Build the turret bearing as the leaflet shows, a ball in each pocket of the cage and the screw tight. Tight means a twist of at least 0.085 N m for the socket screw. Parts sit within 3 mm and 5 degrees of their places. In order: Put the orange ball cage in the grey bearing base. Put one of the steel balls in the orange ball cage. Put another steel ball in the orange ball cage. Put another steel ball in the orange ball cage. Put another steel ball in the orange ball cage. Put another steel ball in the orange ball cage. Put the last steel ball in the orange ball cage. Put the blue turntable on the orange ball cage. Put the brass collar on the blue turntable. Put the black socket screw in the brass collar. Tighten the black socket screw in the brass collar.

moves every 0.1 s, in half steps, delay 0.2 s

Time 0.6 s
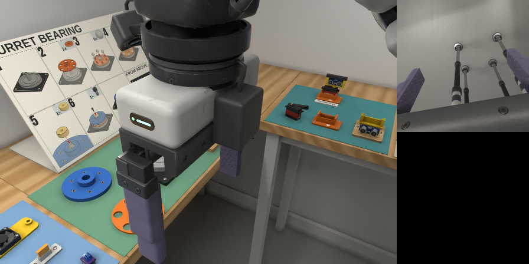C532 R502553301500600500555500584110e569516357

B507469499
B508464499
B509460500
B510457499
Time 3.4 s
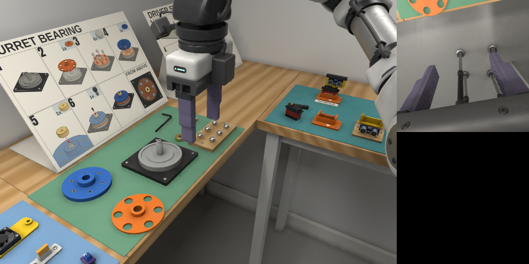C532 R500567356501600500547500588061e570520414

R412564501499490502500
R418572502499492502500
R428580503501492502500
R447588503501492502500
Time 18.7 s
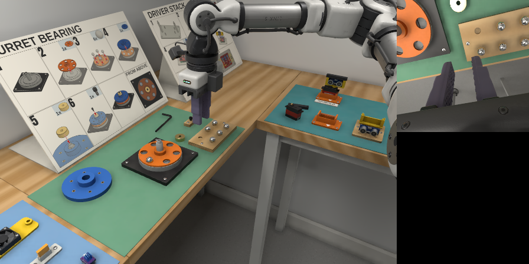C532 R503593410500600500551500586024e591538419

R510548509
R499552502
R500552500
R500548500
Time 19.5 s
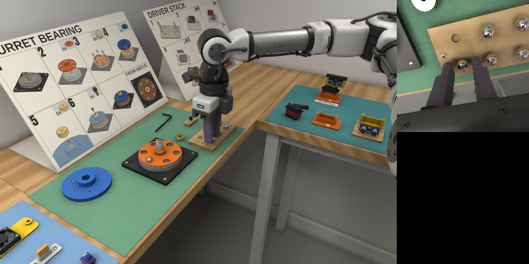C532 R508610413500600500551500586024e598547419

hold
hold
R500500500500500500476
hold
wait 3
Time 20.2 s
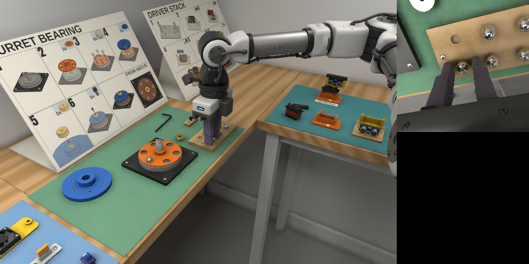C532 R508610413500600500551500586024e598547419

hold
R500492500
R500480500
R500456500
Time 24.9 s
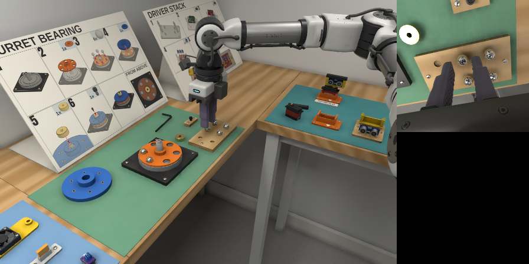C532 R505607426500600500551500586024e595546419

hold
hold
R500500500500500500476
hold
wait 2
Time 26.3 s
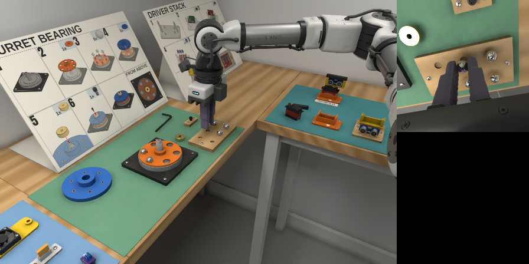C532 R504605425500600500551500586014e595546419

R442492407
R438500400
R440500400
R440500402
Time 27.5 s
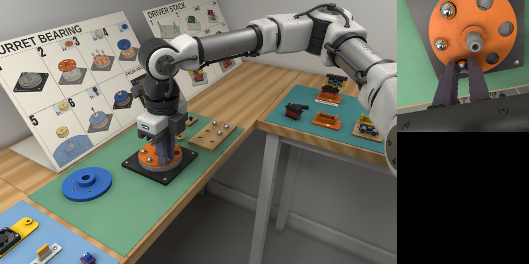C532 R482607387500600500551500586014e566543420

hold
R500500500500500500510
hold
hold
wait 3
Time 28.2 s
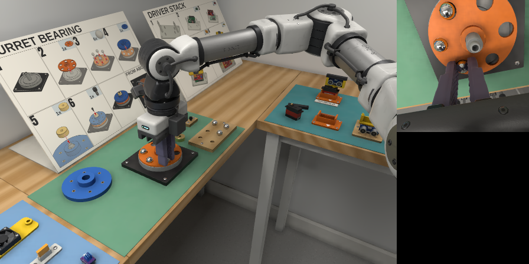C532 R482607388500600500551500586015e566543420

R500498500
R500486500
R503474503
R520470523
R540478546
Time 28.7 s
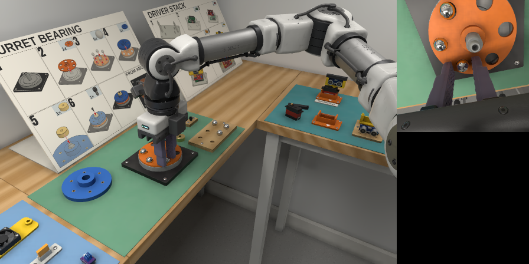C532 R482606387500600500551500586024e567543420

R559488566
R571496576
R574500579
R574500581
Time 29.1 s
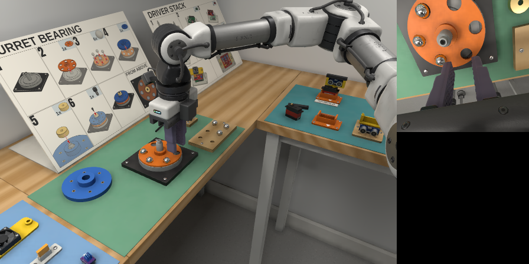C532 R489602395500600500551500586024e576541420

R574500581
R572504578
R559520562
R541534544
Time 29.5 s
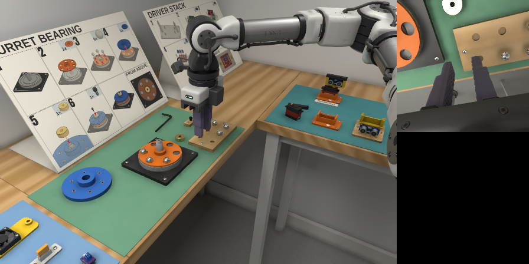C532 R504602412500600500551500586024e594542419

R520542523
R506538508
R500524500
hold
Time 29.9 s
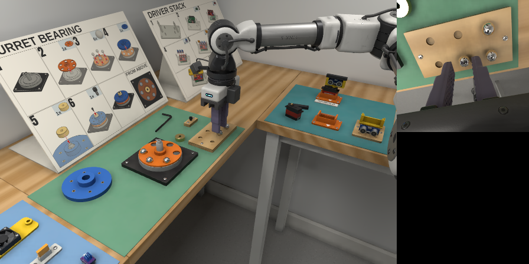C532 R512607421500600500551500586024e603545417

hold
hold
R499500502500502500476
hold
R500500500500500500500
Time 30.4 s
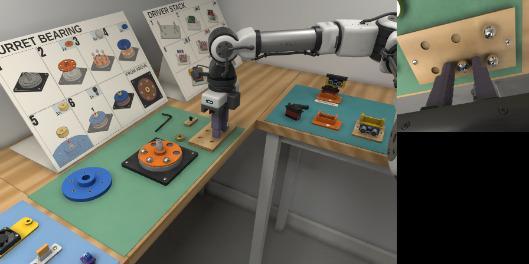C532 R512610421500600500551500586024e603547417

hold
hold
hold
R500494500
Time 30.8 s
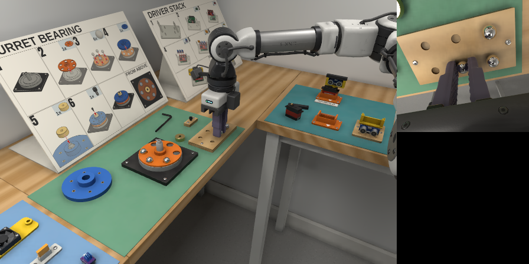C532 R512610421500600500551500586015e603547417

R500482500
R490464497
R474450488
R446452477
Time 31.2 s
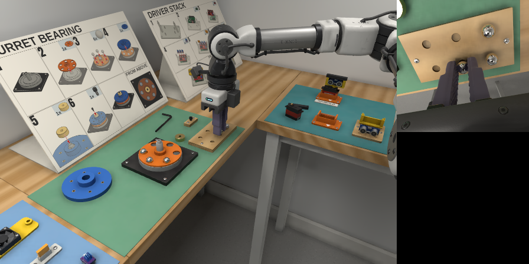C532 R512608421500600500551500586014e603546417

R419474465
R401492460
R396500456
R396500456
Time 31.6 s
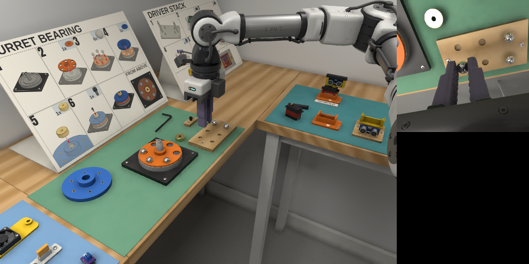C532 R503600417500600500551500586014e594542419

R396500456
R409508462
R431518471
R459528483
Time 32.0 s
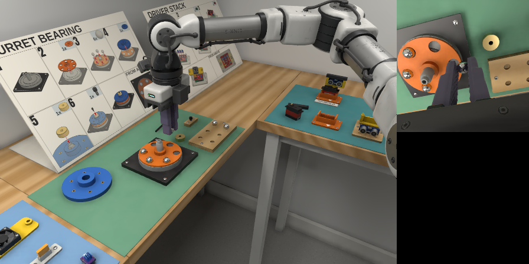C532 R480601407501600500551500586014e572541420

R483532495
R496528499
hold
R500504500
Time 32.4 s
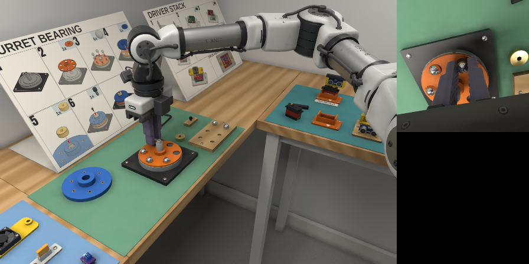C532 R472606404500600500551500586014e562544419

hold
hold
R500500500500500500510
hold
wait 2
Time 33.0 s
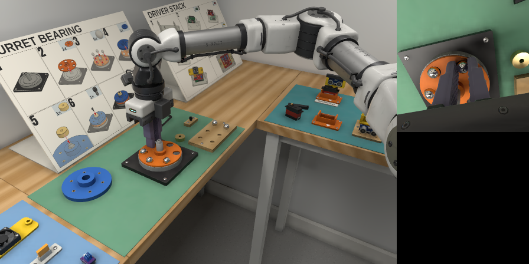C532 R472607404500600500551500586014e562545420

hold
hold
R500492500
R500478500
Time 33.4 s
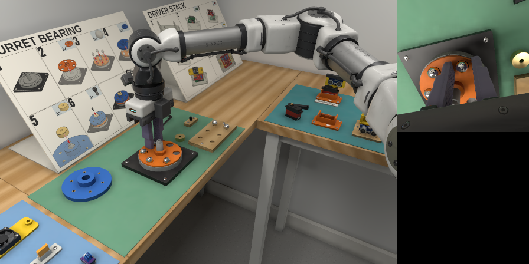C532 R472607404500600500551500586024e562545420

R514470510
R539474531
R564484551
R581494564
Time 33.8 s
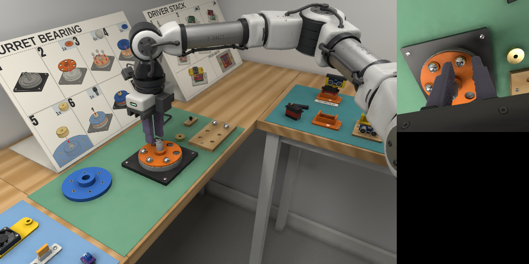C532 R474603406500600500551500586024e563543419

R586498568
R590500569
R589500571
R589502571
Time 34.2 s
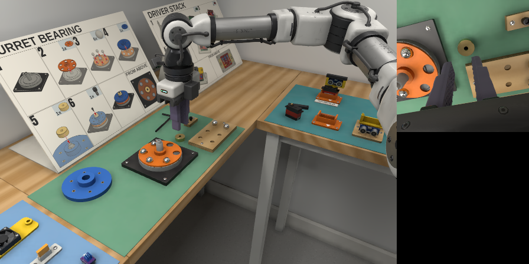C532 R490602418500600500551500586024e578542421

R580510562
R561526548
R537538530
R517542513
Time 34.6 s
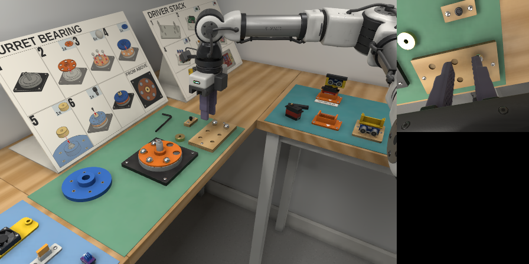C532 R506603431500600500551500586024e595543419

R505532504
R501516498
R498504499
hold
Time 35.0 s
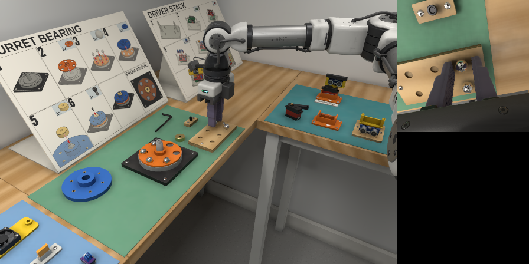C532 R510610434500600500551500586024e599547418

hold
R500500500500500500476
hold
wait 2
R500498500
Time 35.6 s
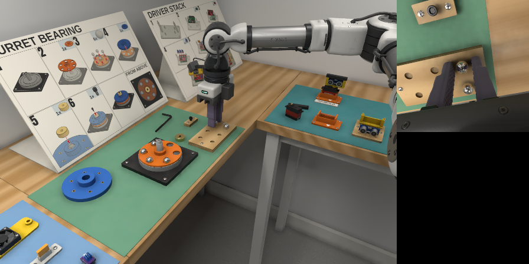C532 R510610434500600500551500586018e599547419

R500488500
R499474498
R487456488
R475446472
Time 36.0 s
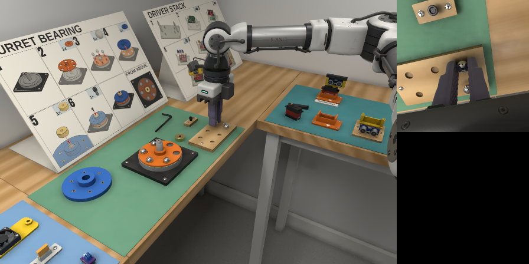C532 R510609434500600500551500586014e599547418

R452462450
R437482433
R427498424
R426500421
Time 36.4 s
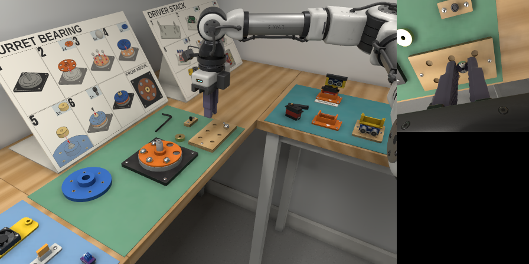C532 R505601429500600500551500586014e595542419

R426502419
R431504425
R445512441
R462522459
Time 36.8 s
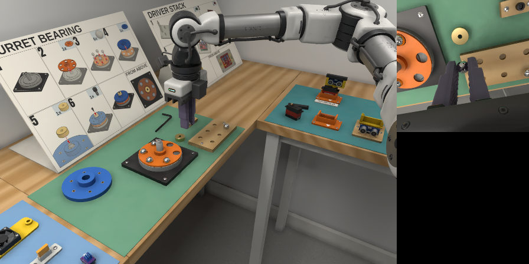C532 R490600413500600500551500586014e581541420

R481530480
R494532494
R500522500
R500510500
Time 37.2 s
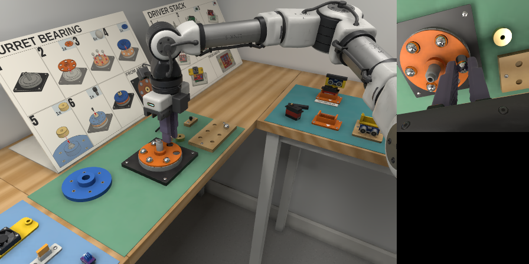C532 R482604404500600500551500586014e571542420

hold
hold
R500500500500500500510
hold
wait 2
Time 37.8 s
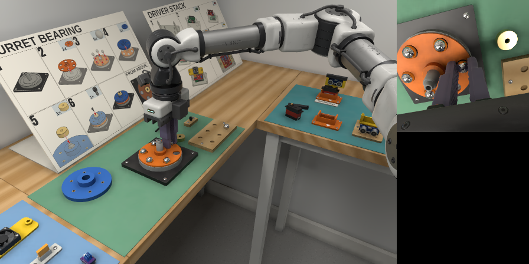C532 R482607404500600500551500586014e571544421

hold
hold
R500492500
R500478500
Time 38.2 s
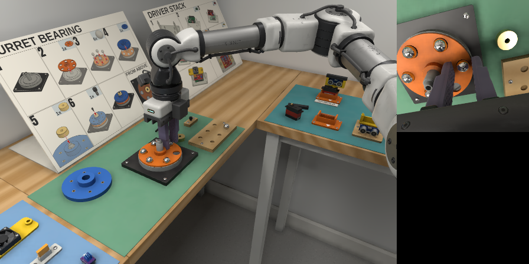C532 R482607404500600500551500586024e571544421

R514470510
R536474526
R560484543
R576494554
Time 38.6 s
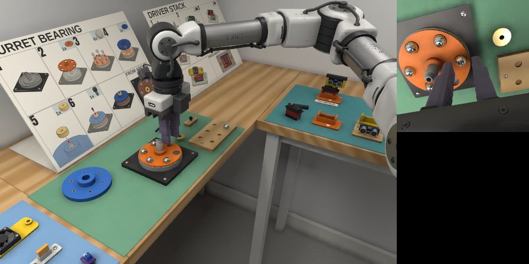C532 R483604404500600500551500586024e572542420

R585498559
R586500562
R586500562
R586502562
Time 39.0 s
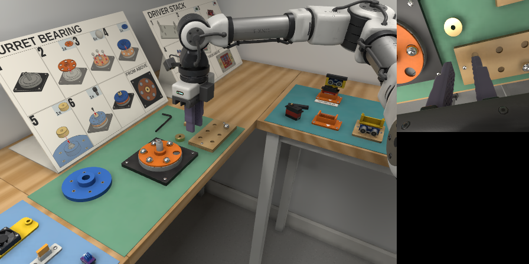C532 R499602416500600500551500586024e587541420

R576512554
R557526540
R532538524
R514542510
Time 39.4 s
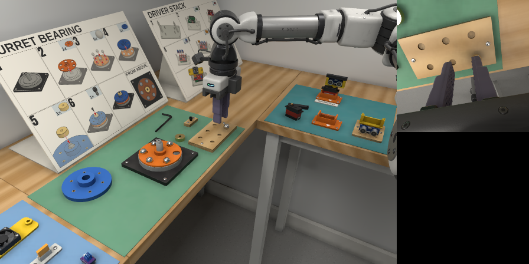C532 R514603427499600500551501586024e603542417

R503532503
R500518500
hold
hold
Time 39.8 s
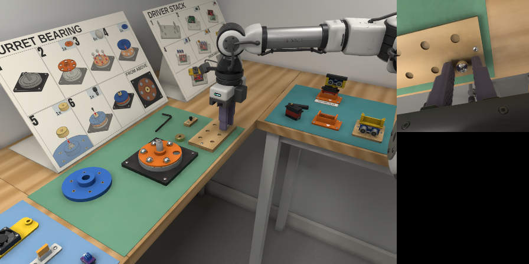C532 R517610430500600500551500586024e607546416

hold
R500498500500500500476
hold
hold
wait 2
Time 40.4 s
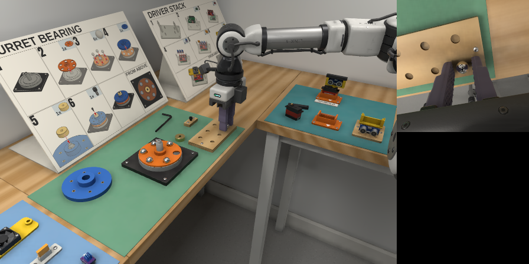C532 R517610430500600500551500586024e607546416

hold
hold
hold
R500494500
R500482500e500498500
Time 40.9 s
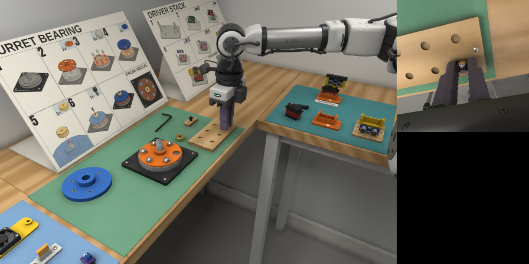C532 R517610429500600500551500586014e607546416

R492464491
R478450477
R458454454
R437474433
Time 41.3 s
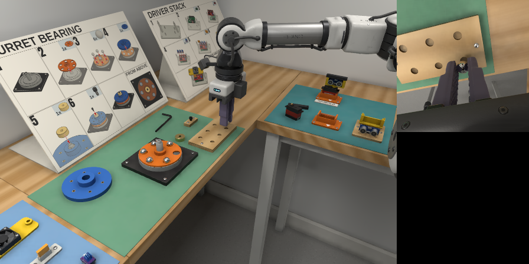C532 R516605429500600500551500586014e607546416

R424492419
R419500415
R420500413500500500500
R420502413
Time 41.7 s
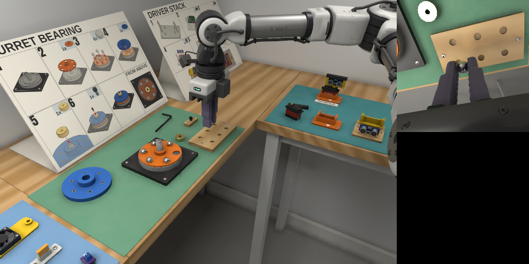C532 R504600415500600500551500586014e596541418

R431506425
R447518442
R469528465
R486534485
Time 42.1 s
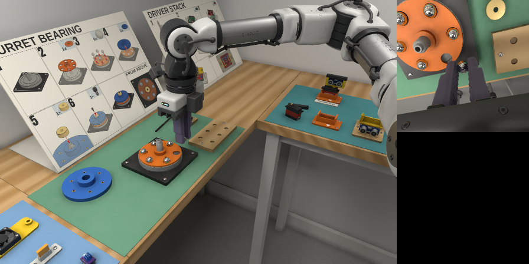C532 R489601399501600500551499586014e579540420

R497528497
hold
R500504500
hold
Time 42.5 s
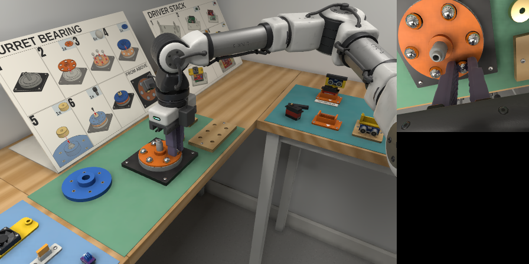C532 R486607396500600500551500586014e573543421

hold
R500502500500500500518
hold
hold
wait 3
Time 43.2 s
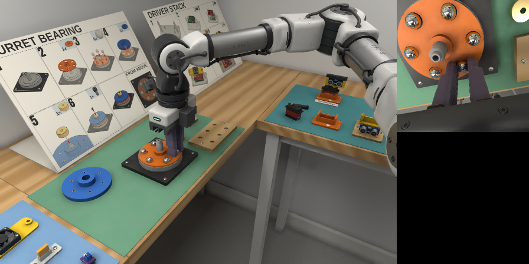C532 R487607396500600500551500586022e573543421

R500488500
R500462500
R489442495
R469440484
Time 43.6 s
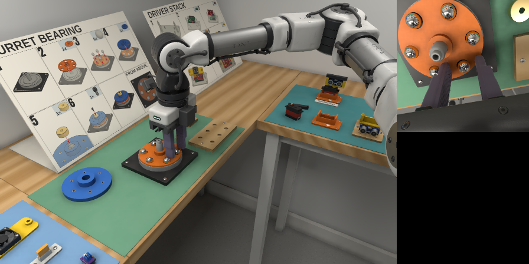C532 R487606396500600500551500586032e573543421

R444456472
R417478462
R403494456
R397500454
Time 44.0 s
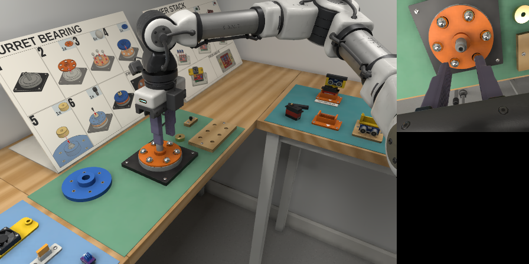C532 R479595392500600500551500586032e568537419

R397500454
R397500452
R399504453
R403508456
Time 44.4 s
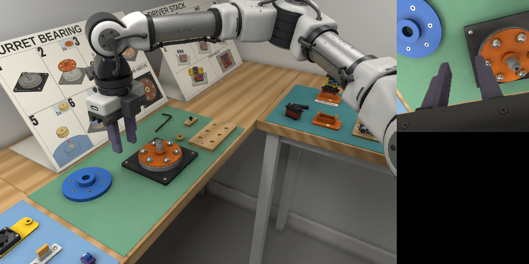C532 R459595383501600500551499586032e546537414

R423516466
R454528480
R481530492
hold
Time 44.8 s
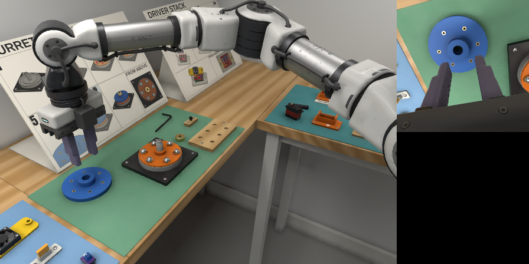C532 R441597375501600500551499586032e527539405

R499504502
hold
hold
R502514501499500502516
R504528501
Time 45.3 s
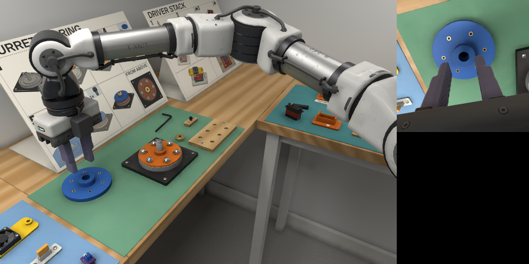C532 R440600374501600500551500586032e525541404

R504538501500500500500
R502538501
R500534500
R500530500
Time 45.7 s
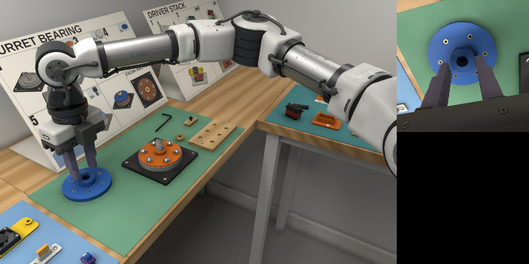C532 R441606374500600500551500586040e526543405

R500520500
hold
hold
hold
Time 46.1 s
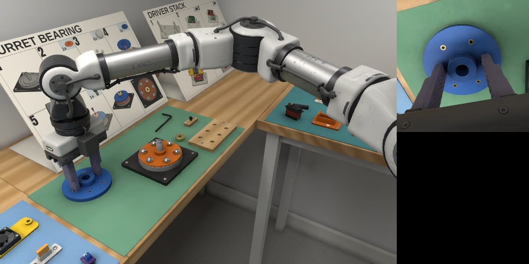C532 R441611374500600500551500586048e526546405

R500500500500500500460
R500500500500500500460
R500500500500500500460
hold
R500500500500500500462
hold
